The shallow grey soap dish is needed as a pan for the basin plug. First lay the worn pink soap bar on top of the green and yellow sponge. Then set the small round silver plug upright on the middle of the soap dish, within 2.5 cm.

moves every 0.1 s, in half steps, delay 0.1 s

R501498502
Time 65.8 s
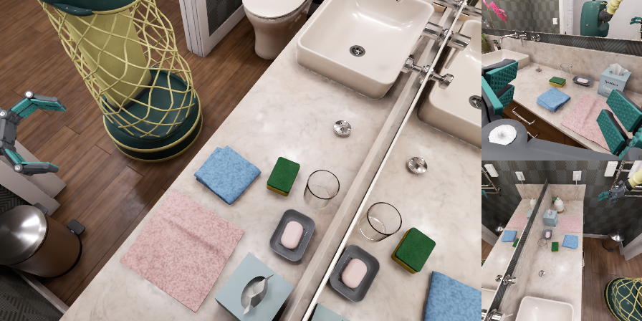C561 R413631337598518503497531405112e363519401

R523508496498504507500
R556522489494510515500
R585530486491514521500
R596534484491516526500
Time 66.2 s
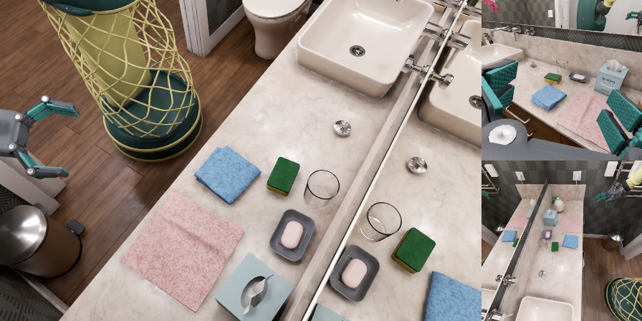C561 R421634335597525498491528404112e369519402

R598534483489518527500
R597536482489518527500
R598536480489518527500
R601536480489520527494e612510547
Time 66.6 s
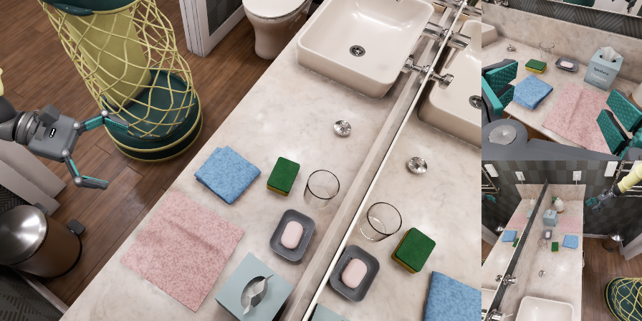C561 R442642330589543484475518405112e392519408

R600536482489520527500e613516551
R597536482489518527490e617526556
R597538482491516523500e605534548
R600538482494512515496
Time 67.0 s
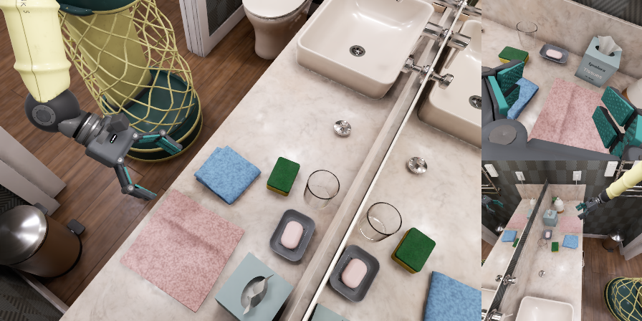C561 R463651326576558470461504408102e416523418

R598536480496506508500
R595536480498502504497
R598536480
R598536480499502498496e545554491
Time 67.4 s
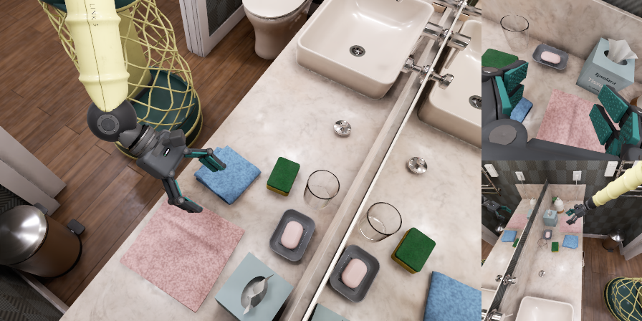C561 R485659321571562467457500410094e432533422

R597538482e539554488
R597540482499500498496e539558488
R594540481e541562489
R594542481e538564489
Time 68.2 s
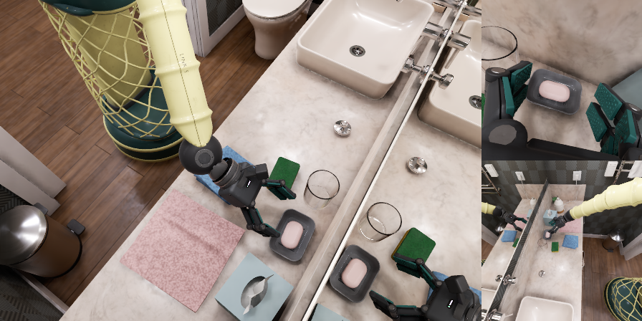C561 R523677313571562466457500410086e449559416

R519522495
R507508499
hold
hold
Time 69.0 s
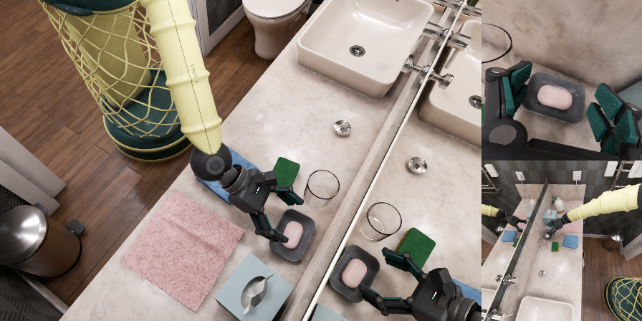C561 R527681312571561466457500410086e451565415

R522546489
R519542489500502500500
R516536491
R515530493
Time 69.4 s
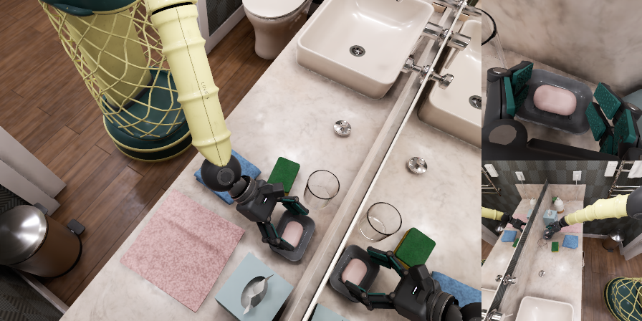C561 R531691309571562465455500411081e453575412

R513524494e502528490
R509520498e501520492
R503508497e502510499
R500502500e500502500
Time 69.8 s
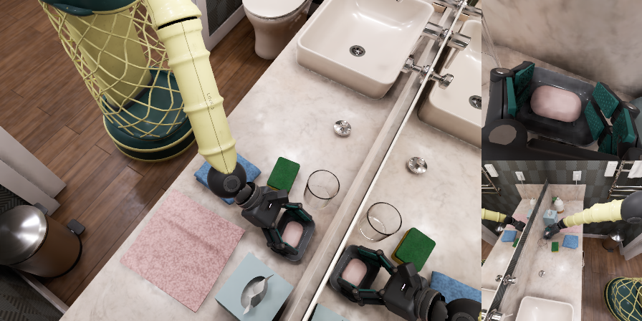C561 R534696308571561465455500411081e454581410

Re499500498
R498500501500502500485
hold
hold
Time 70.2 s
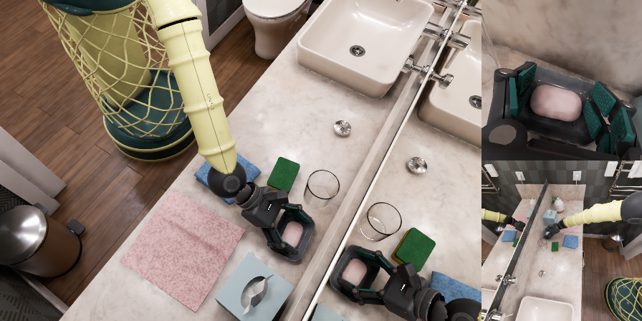C561 R534696308570561464454500411071e454581410

R501498502498500501492
hold
hold
hold
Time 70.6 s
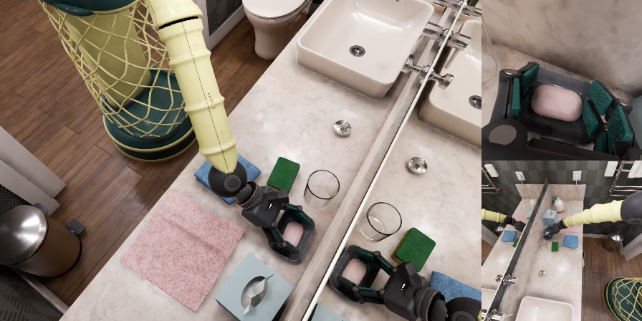C561 R534696308570561464454500411071e455581411

R495476504
R491450511
R483432527
R476430546500498500500
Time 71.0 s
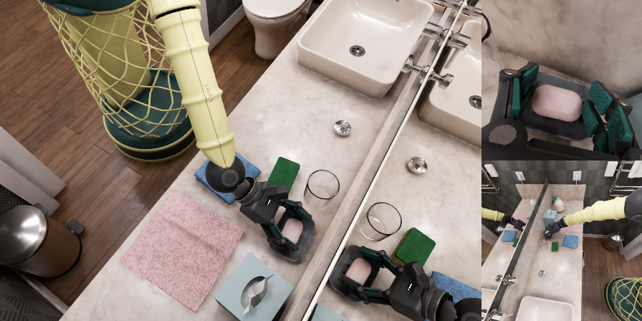C561 R532690309570561464454500411071e454577412

R473440567e495416546
R473454586501498502500
R484472599501498502500
R499488605501496502500
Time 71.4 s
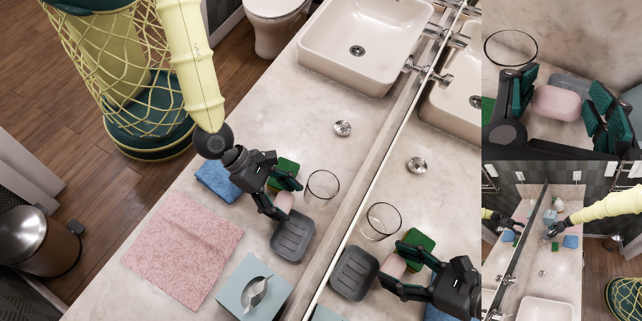C561 R526678325571561464455499411071e454559423

R515506599
R524518587e529494559
R523528564502498499500
R515532542
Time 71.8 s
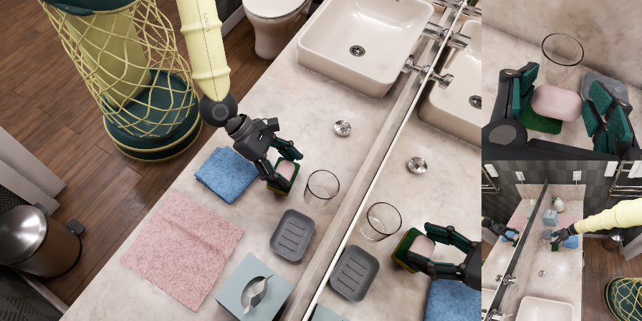C561 R530679345571562465456500410071e460554439

R508522522
R502508509
hold
hold
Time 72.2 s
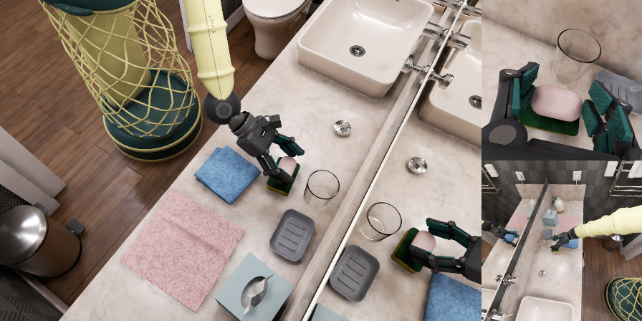C561 R531683349571561466457500410071e463556442

hold
hold
R502512499
R502526499
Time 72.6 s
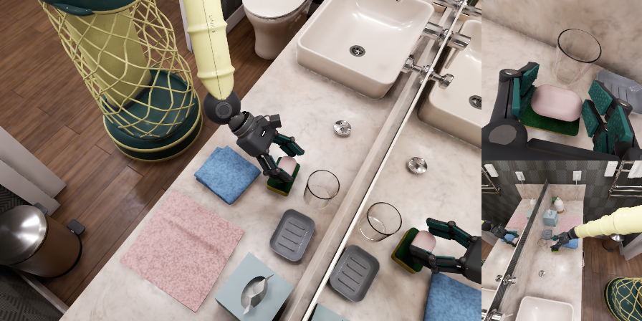C561 R531683349571561466457500410071e463556442

R502530499500502500500
R501524502
R500516503
R498512501498500501515
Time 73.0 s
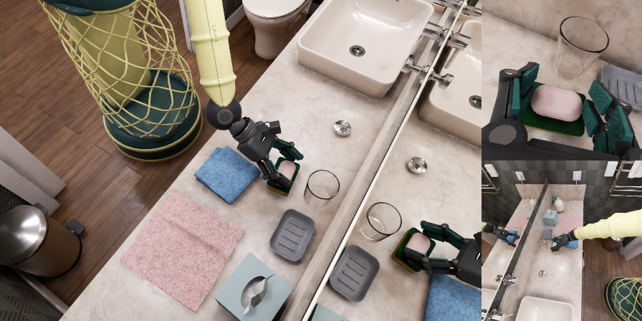C561 R532689349571562466456500410071e465561442

R500508500
R500502500500500500500
hold
hold
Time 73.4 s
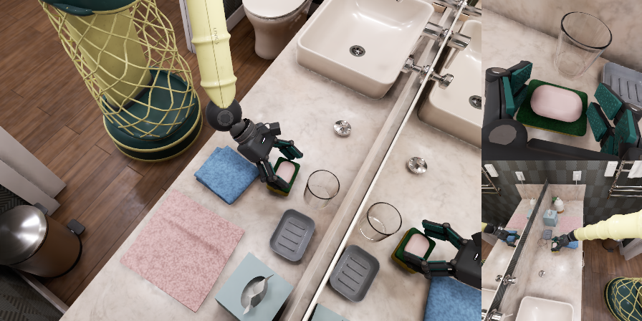C561 R531691349571562466456500410086e466562442

R500500500
hold
hold
hold
R494476505
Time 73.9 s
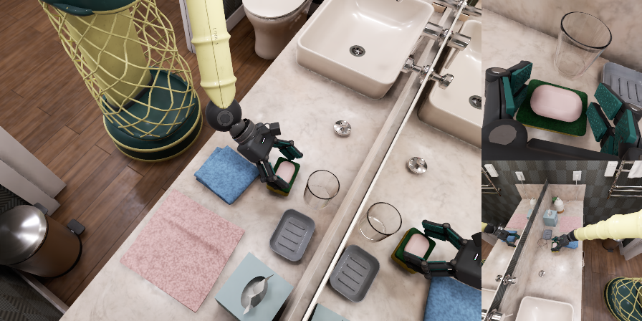C561 R531691349571562466456500410086e466562442

R489452509e482456510
R497436521e480444522
R508436535500500500497e487448537
R535458554500502500500e491458536
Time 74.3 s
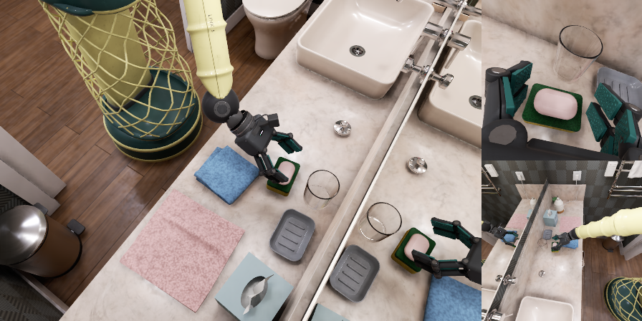C561 R530682351571561465456500410086e463555444

R558480569500502500492e493470529
R564492574501502502500e495478522
R567494574501502502491e505490535
R569494576500502500500e511496541
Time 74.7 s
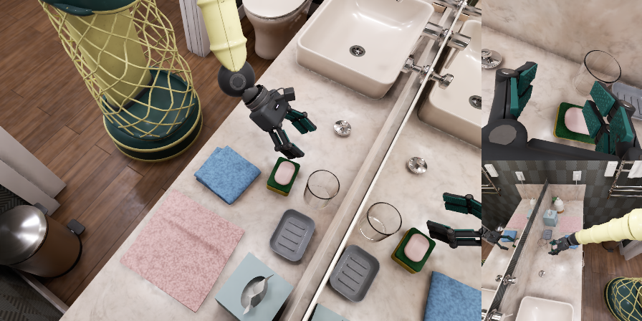C561 R541676364570562464455500411075e462548452

R563494572e508496535
R537496544e499492508
R512500514e489492481
Re483490467
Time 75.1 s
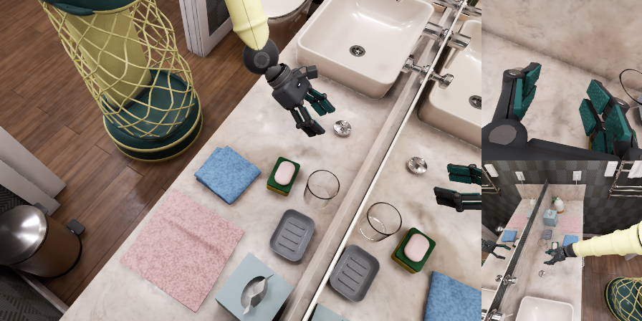C561 R553675378570562463454500411066e464547458

R512500514500500500492e493494488
R540496545500502500500
R559494568
R561496569501502502500e525516560
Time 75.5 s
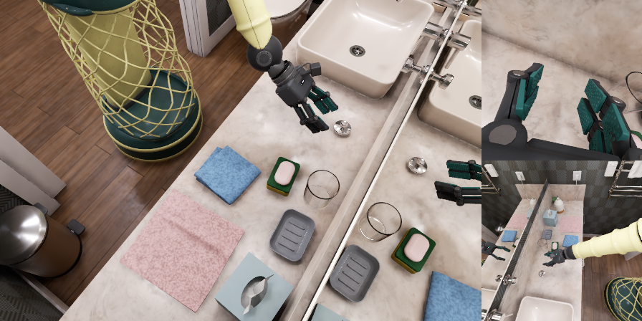C561 R557675382570562463453500411058e463546458

R552504553e518516540
R540516532500502500500e514520514
R530518517e511520501
R515510508e506510498
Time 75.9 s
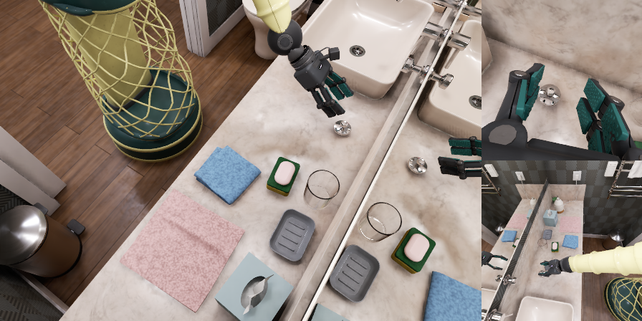C561 R569676394569562463452500412058e468550467

hold
hold
hold
hold
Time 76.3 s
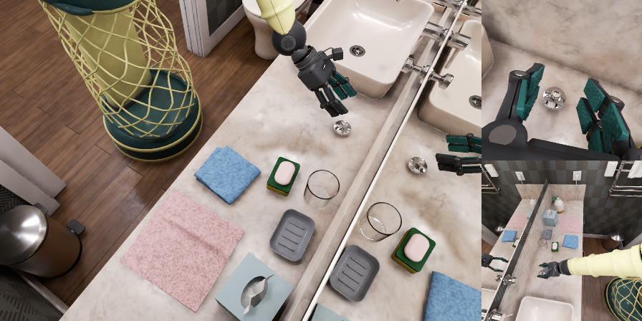C561 R571677395569562463452500412058e469551467

R510520494500500500488
R518538487500500500480
R521550485
R522546486
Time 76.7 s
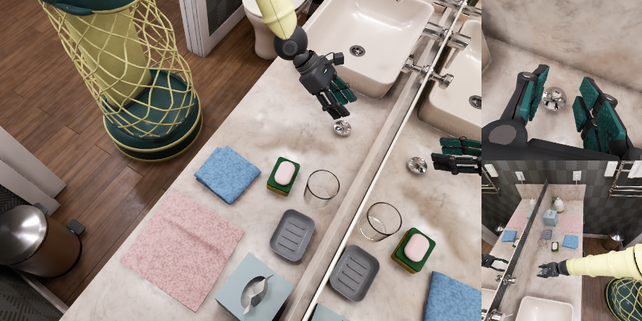C561 R573682394569562463452500412038e471556465

R521540490
R516532491
R512528493
R509522495
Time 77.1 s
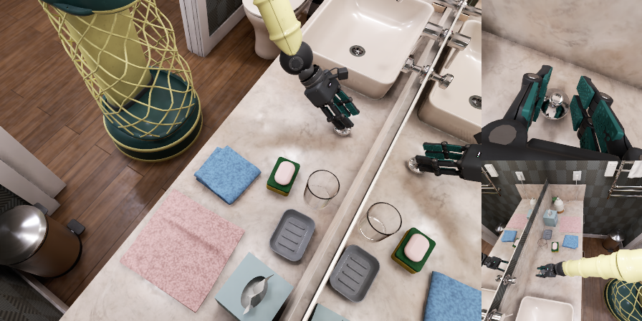C561 R577691391569563463452500412038e474565463

hold
R501500502
hold
R500500500500500500462
